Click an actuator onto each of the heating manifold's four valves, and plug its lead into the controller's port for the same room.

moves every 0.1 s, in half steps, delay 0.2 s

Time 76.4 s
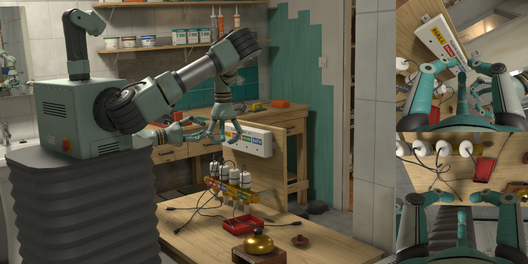C512 R518594643498600501499501400033t500475633i521512633m479512633e531508578 L500587681595495530493400506025t500521647i518489646m482490647e395586714

R469538467500604500500e506514502 L471488578505516508500
R472544472500606500500 L479492556504510504500
R474548476500606500500 L489494533502506502500
R478552480500606500500 L495496516
R479558484500606500500
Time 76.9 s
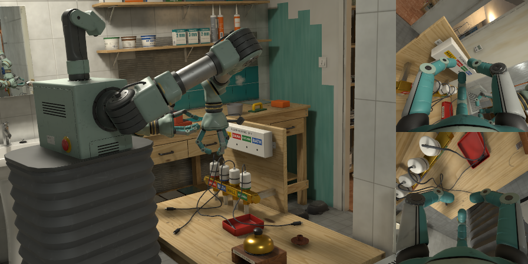C512 R511602636501600500431501428033t500476633i521512633m479512633e532509577 L493585700599500516500400500026t500521647i518489646m482490647e375568722

R481560488502604500500
R483564491502600500500
R483564491502594500500e513552517
R485558491500578500500
R489546493500558500500
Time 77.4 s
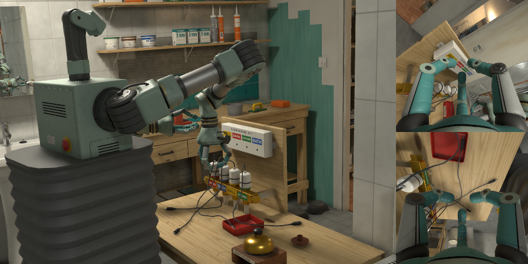C512 R507614634501600500400501495033t500476633i521512633m479512633e534518580 L493585703599500515500400500026t500521647i518489646m482490647e372567722

R492528495500534500500
hold
R498502498500506500500
hold
R498498498
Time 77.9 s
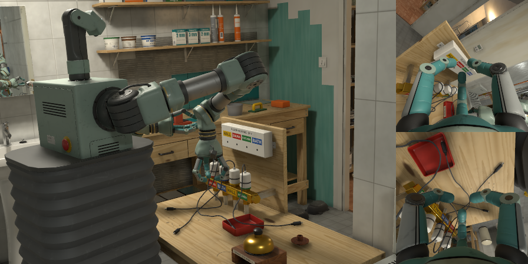C512 R505623633501600500406501534033t500476633i521512633m479512633e536526582 L493585703599500515500400500026t500521647i518489646m482490647e373567722

hold
hold
hold
L500496496
L502496494
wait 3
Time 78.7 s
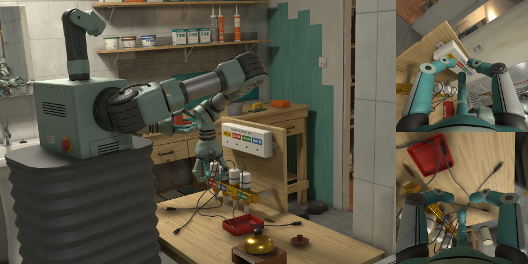C512 R505623633501600500406501535033t500476633i521512633m479512633e536526583 L493584703599500515500400500026t500521647i518489646m482490647e373567722

R506520502500498500500
R513546507500496500500
R523580514500494500500e509572515
R531602519500492500500e509596515
R531616519500490500500e504606518
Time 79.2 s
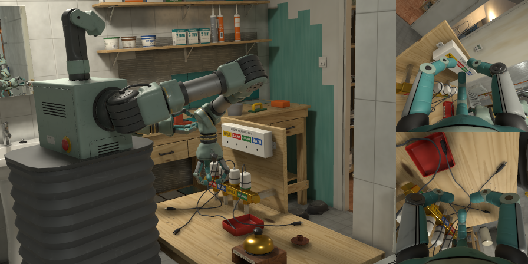C512 R506628634501600500406501533033t500476633i521512633m479512633e536528583 L493584702599500515500400500026t500521647i518489646m482490647e373567722

R527620516e498600522 Le502502500
R515614509502494500500e492596521
R508604503e493596507
R500584498e494582499
R500564496e492568503
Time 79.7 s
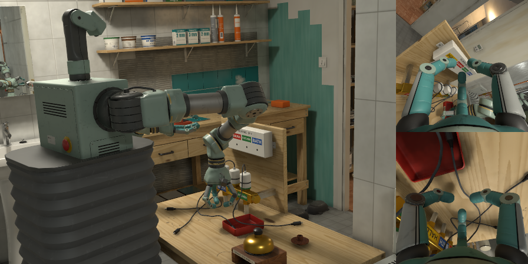C512 R512652637500600499404500528033t500476633i521512633m479512633e536548587 L493584702599500515500400500026t500521647i518489646m482490647e373567722

R500542498
R500526498
R498514498
hold
hold
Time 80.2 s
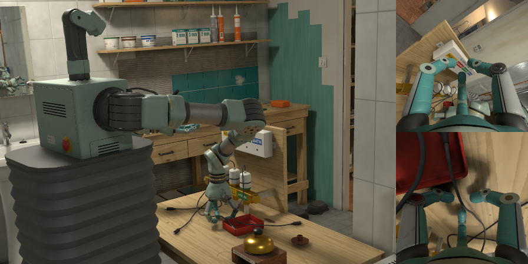C512 R512664637500600500404500528033t500476633i521512633m479512633e535560588 L493584702599500515500400500026t500521647i518489646m482490647e373567722

Rt500505500i496498500m504498500
Rt500506500m504497500
Rt500505500i496498500m504497500
Rt500504500i496498500m504497500
Rt500503500i496498500m504498500
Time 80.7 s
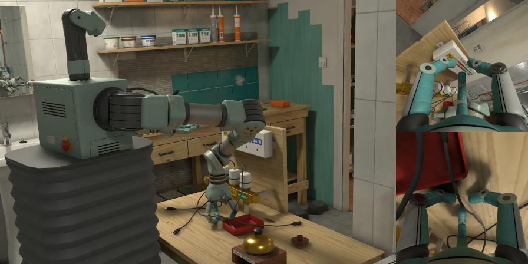C512 R512664637500600500404500528025t500480633i518510633m482510633e535561588 L493584702599500515500400500026t500521647i518489646m482490647e373567722

Rt500500499i498499499m502499499
Rt500502498i495497497m505497497
Rt500500499i499499499m501499499
Rt500502499i497498499m503498499
Rt500504499i496498498m505498498
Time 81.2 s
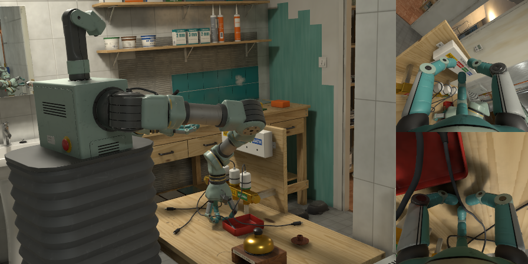C512 R512664637500600500404500528015t500484632i513507631m487507631e535561588 L493584702599500515500400500026t500521647i518489646m482490647e373567722

Rt500502501i499500502m501500502
Rt500503501i498499502m502499502
Rt500503501i498499502m502499502
Rt500504501i496498501m504498501
Rt500504500i496498500m504497500
Rt500505500i496497500m504497500
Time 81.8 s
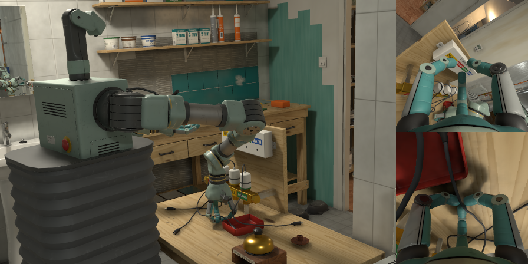C512 R512664637500600500404500528007t500488632i510506632m491505633e535561588 L493584702599500515500400500026t500521647i518489646m482490647e373567722

R498496498t500505500i496497500
R498488498t500501499i498499498m502499498
R498474498t500503497i495497496m505497496
R498452498m506497496
R498434496t500503498i495497497
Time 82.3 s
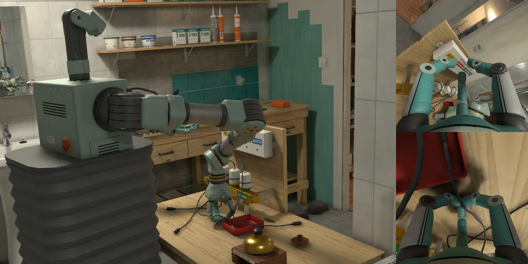C512 R512664637500600500404500528000t500492633i507504634m493504634e535561588 L493584702599500515500400500026t500521647i518489646m482490647e373567722

R495420494t500504498i494497496m507497496
R493416493t500506497i491495494m509495494
R489418491t500507496i490495493m510495493
R489428491t500506496
R491444491e500460498
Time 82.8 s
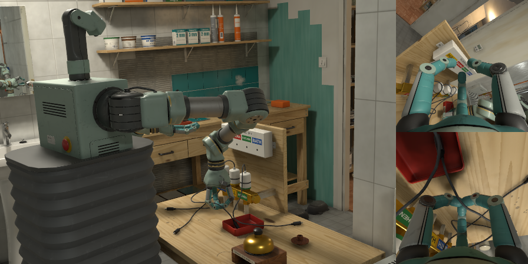C512 R511650637500600500404500528000t500493633i506503633m494503634e537552585 L493584702599500515500400500026t500521647i518489646m482490647e373567722

R493462493
R496478496
hold
hold
hold
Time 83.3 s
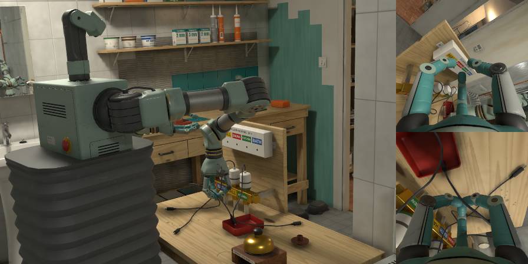C512 R510640636500600500404500528000t500493632i506503633m494503634e538544584 L493584702599500515500400500026t500521647i518489646m482490647e373567722

hold
hold
hold
hold
hold
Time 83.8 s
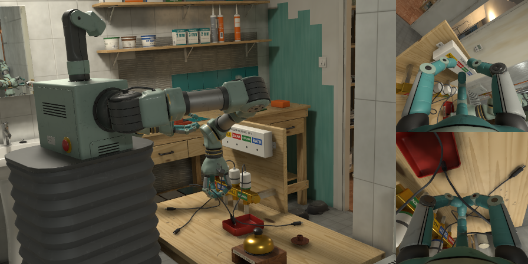C512 R510640636500600500404500528000t500493632i506503633m494503634e538543583 L493584702599500515500400500026t500521647i518489646m482490647e373567722

R498484496
R497470494
R493446489
R488432481
R475432466
R462446451
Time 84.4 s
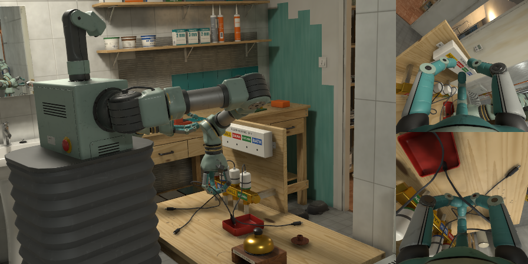C512 R509635635500600500404500528000t500493632i506503633m494503634e538541582 L493584702599500515500400500026t500521647i518489646m482490647e373567722

R451472436
R446492427e506494478
R444508425
R444518427
R449538441
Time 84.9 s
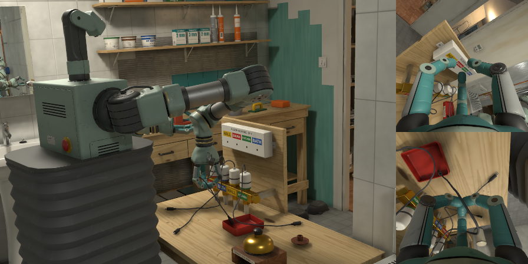C512 R501627624500600500404500528000t500493632i506503633m494503634e539535576 L493584702599500515500400500026t500521647i518489646m482490647e373567722

R458560456e506574501
R470576479e501588512 Le504500500
R478586496
R485588511
R485588517
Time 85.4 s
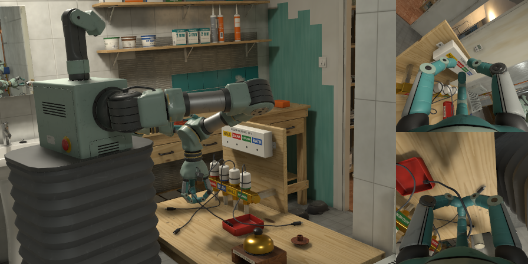C512 R492638615500600500404500528000t500493632i506503633m494503634e540544576 L493585702599500515500400500026t500521647i518489646m482490647e373567722

R486580519
R486572519e481556533
R489560517
R491550515
R493536509
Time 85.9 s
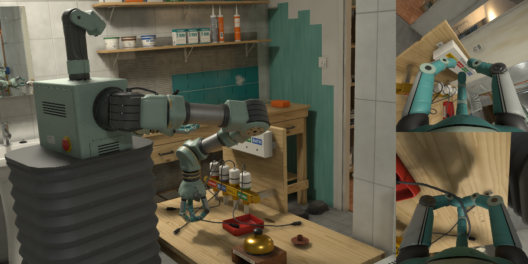C512 R489656618500600500404500528000t500493632i506503633m494503634e538560581 L493584702599500515500400500026t500521647i518489646m482490647e373567722

R496526506i492496494m509495493
Rt500498499i499500497m501499497
Rt500483502i513508501m487508501
Rt500476503i523513503m477513502
Rt500475503i522512503m477514503
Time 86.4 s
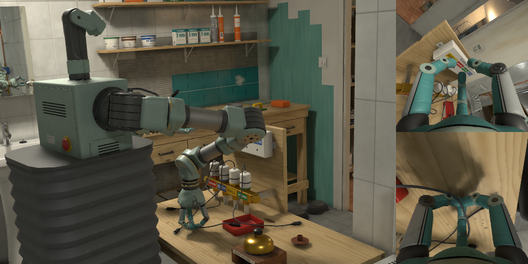C512 R488663621500600500404500528000t500491632i507504632m493503633e535566585 L493584702599500515500400500026t500521647i518489646m482490647e373567722

R498498498t500482501m481512501
Rt500488500m487508500
Rt500493500
Rt500497501
Rt500500501m499501500
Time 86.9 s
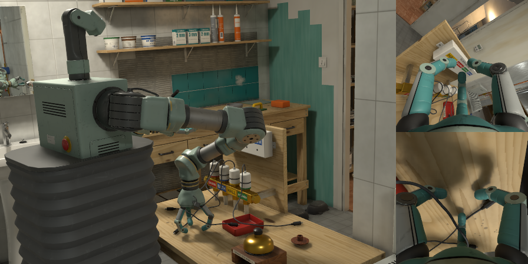C512 R488663621500600500404500528060t500460635i530517635m465520635e535567585 L493584702599500515500400500026t500521647i518489646m482490647e373567722

Rt500502500m502500500
Rt500503499m503499500
Rt500503499m504498500
Rt500503500m504498500
Rt500503500m504498500
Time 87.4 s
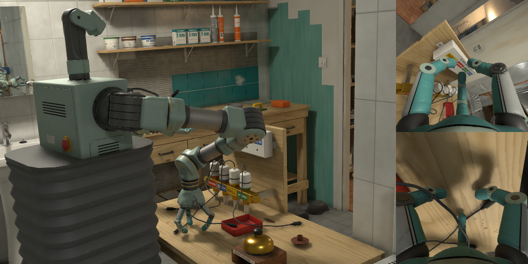C512 R488663621500600500404500528061t500461636i530517635m465521635e535567585 L493584702599500515500400500026t500521647i518489646m482490647e373567722

Rm503498500
Rt500502500
hold
hold
R504494494500494500500t500501499i497499497m503498497
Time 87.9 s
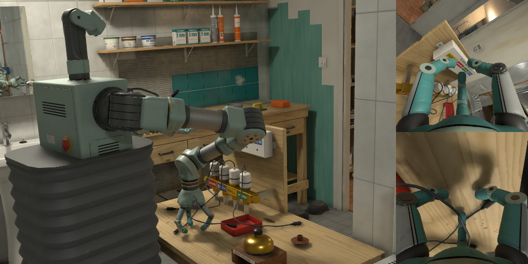C512 R488663621500600500404500528054t500465635i530517635m470518635e535567585 L493584702599500515500400500026t500521647i518489646m482490647e373567722

R513492489500486500500t500510497i490495497m510494497
R526486482500472500500t500504500i499500500m501499500
R534482479500460498500t500501500i497498498m503498498
R542480477500448498500t500502497i495497496m505497496e516464471
R542482477500444500500t500505495i492496495m508496495e515470467
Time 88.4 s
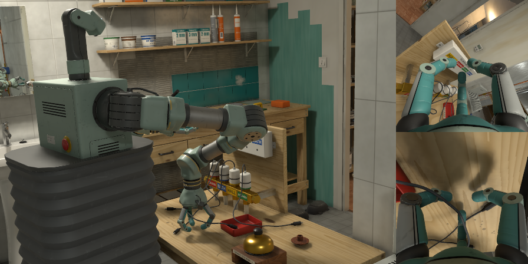C512 R490661619500600500402500519043t500471634i526515634m474515634e536565583 L493584702599500515500400500026t500521647i518489646m482490647e373567722

R544486480500446500500e515476461
R542488483500450500500t500505499i495497499m505497499e513484461
R535490487500462500500e511492463
R527494490500474500500t500503500i497498500m503498500e509498469
Rt500503500i497498500m503498500
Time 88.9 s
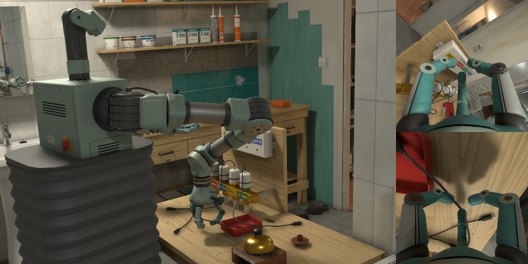C512 R499659615500600500402500481026t500477630i517510629m483510629e539558576 L493584702599500515500400500026t500521647i518489646m482490647e373567722

Rt500503500i497498500m503498500
Rt500498503i505503504m496503504
hold
Ri505503503
Rt500499500
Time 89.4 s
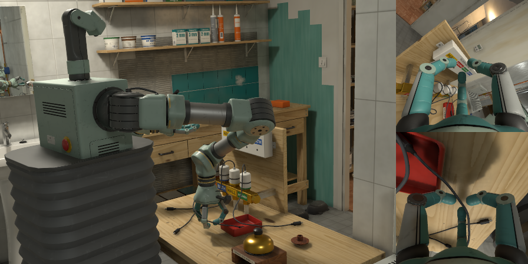C512 R502658615500600500404500473024t500479632i517510631m483509631e540558572 L493584702599500515500400500026t500521647i518489646m482490647e373567722

hold
Rt500507500i496497500m504497500
Rt500506500
Rt500505500i495497500m505497500
Rt500504500i495498500m505498500
Ri495498500m505498500
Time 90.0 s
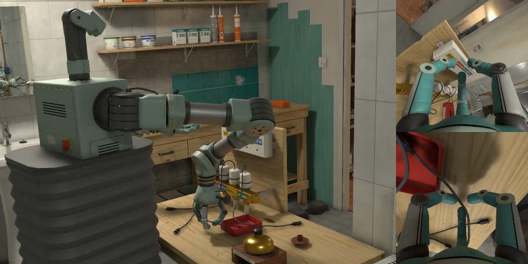C512 R502658615500600500404500473021t500483633i516509633m484509633e540558572 L493584702599500515500400500026t500521647i518489646m482490647e373567722

Rt500504500i495497500m505497500
Rt500504500i495497500m505497500
Rt500504500i495497500m505497500
Rt500505500i495497500m505497500
Rt500505500i495497500m505497500
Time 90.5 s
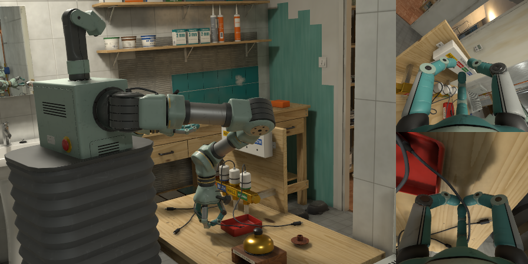C512 R502658615500600500404500473006t500488633i509505633m491505633e540558572 L493584702599500515500400500026t500521647i518489646m482490647e373567722

Rt500505500i495497499m505497499
Rt500506499i494497498m506497498
R500494498t500507499i493496498m507497498
R500486498t500507498
R500472498t500505496i494496495m507496495
R500456498t500508494i490494492m511494492
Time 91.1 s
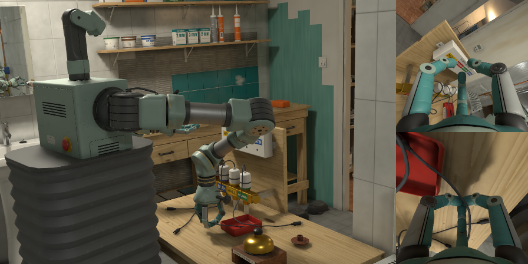C512 R502658615500600500404500473000t500493635i506504636m494504636e540558572 L493584702599500515500400500026t500521647i518489646m482490647e373567722

R502440500t500510492i488492489m513492489
R504428500
R508420503500502500500e505440488
R510418503500508500500e503436486
R510416503500516500500
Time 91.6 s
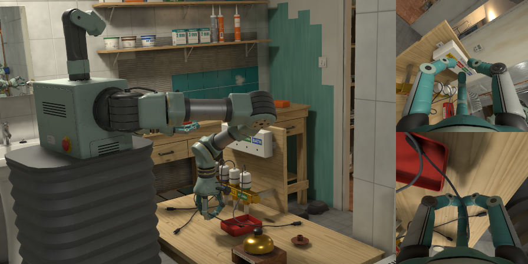C512 R503649615500600500404500473000t500494635i506504635m494504636e541552571 L493584702599500515500400500026t500521647i518489646m482490647e373567722

R510418503500526500500
R508416503500532500500
R506416502500538500500
R502420502500536500500
R500426500500532502500
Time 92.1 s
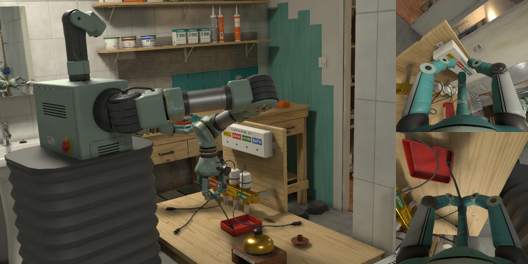C512 R505632616500600500401501485000t500494635i506504635m494504636e542540566 L493584702599500515500400500026t500521647i518489646m482490647e373567722

R498438500500524502500
R498452500500518500500e497470494
R498468500
R498484498
hold
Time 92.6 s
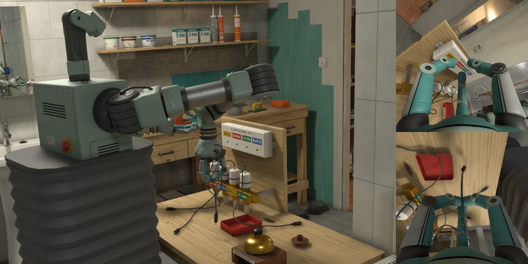C512 R505618616500600500400500507000t500494635i506504635m494504636e541532562 L493584702599500515500400500026t500521647i518489646m482490647e373567722

hold
Rt500509494
hold
hold
hold
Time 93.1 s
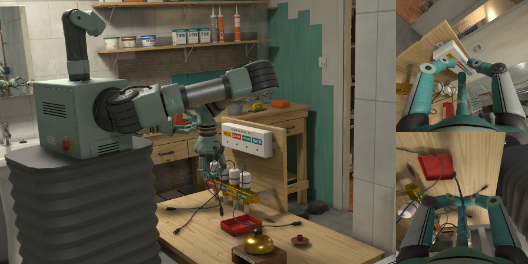C512 R505616616500600500400500509000t500494635i506504635m494504636e541530562 L493584702599500515500400500026t500521647i518489646m482490647e373567722

hold
hold
hold
hold
hold
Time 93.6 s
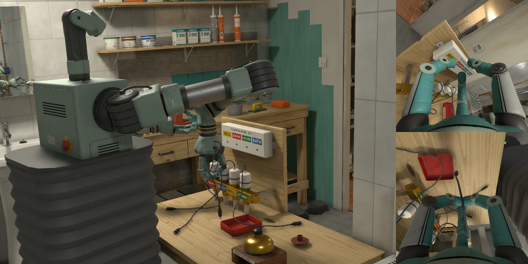C512 R505616616500600500400500509000t500494635i506504635m494504636e541530562 L493584702599500515500400500026t500521647i518489646m482490647e373567722

hold
hold
hold
hold
hold
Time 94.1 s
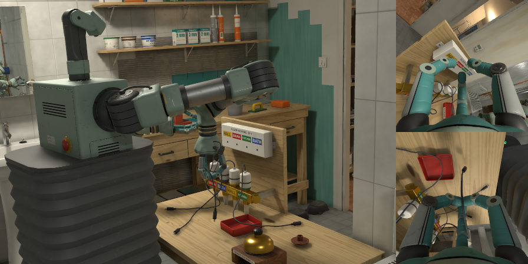C512 R505616616500600500400500509000t500494635i506504635m494504636e541530562 L493584702599500515500400500026t500521647i518489646m482490647e373567722

hold
hold
hold
hold
hold
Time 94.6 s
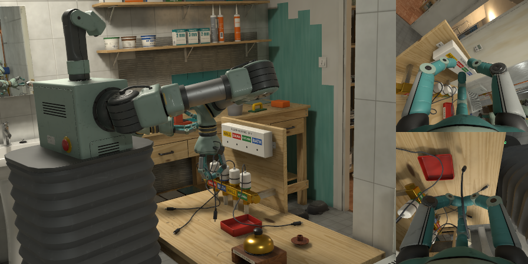C512 R505616616500600500400500509000t500494635i506504635m494504636e541530562 L493584702599500515500400500026t500521647i518489646m482490647e373567722

hold
hold
hold
hold
hold
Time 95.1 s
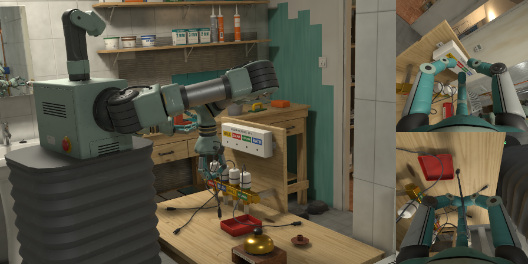C512 R505616616500600500400500509000t500494635i506504635m494504636e541530562 L493584702599500515500400500026t500521647i518489646m482490647e373567722

hold
hold
hold
hold
hold
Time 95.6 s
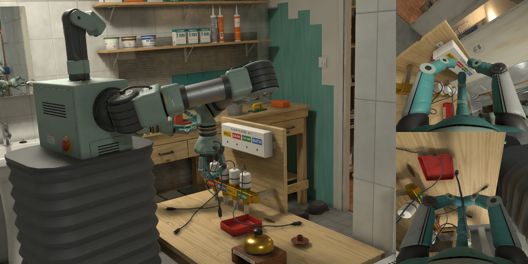C512 R505616616500600500400500509000t500494635i506504635m494504636e541530562 L493584702599500515500400500026t500521647i518489646m482490647e373567722

hold
hold
hold
hold
hold
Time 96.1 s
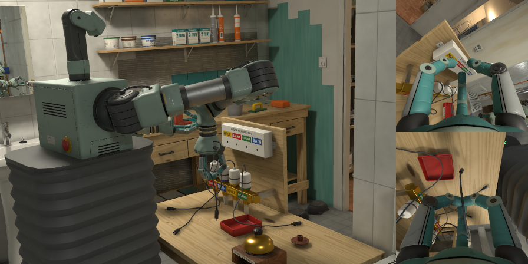C512 R505616616500600500400500509000t500494635i506504635m494504636e541530562 L493584702599500515500400500026t500521647i518489646m482490647e373567722

hold
hold
hold
hold
hold
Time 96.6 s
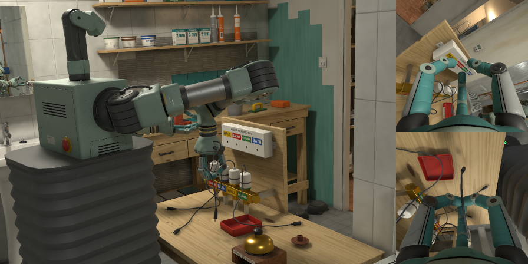C512 R505616616500600500400500509000t500494635i506504635m494504636e541530562 L493584702599500515500400500026t500521647i518489646m482490647e373567722

hold
hold
hold
hold
hold
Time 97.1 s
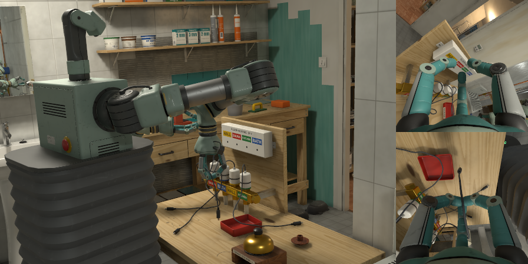C512 R505616616500600500400500509000t500494635i506504635m494504636e541530562 L493584702599500515500400500026t500521647i518489646m482490647e373567722

hold
hold
hold
hold
hold
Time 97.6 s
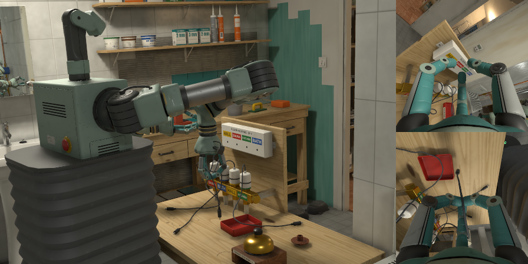C512 R505616616500600500400500509000t500494635i506504635m494504636e541530562 L493584702599500515500400500026t500521647i518489646m482490647e373567722

hold
hold
hold
hold
R495500490500502500500
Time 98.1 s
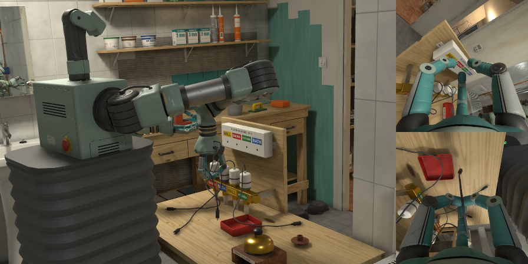C512 R505616616500600500400500509000t500494635i506504635m494504636e541530562 L493584702599500515500400500026t500521647i518489646m482490647e373567722

R492504481500504500500
R487510465500508500500
R482518452500512500500
R480534450500518500500
R481550458500522500500
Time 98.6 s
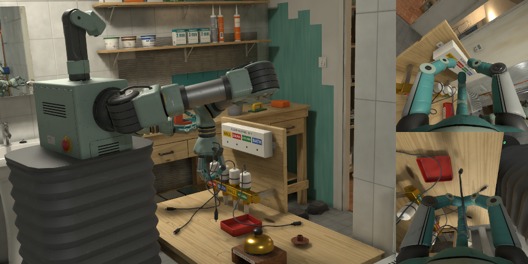C512 R504617614500600500401500511000t500494635i506504635m494504636e541531561 L493584702599500515500400500026t500521647i518489646m482490647e373567722

R484564477500524500500
R485572493500524500500e504560518
R481574508500524500500e503560532
R478572518500524500500e498560542
R472568526500524500500e494564552
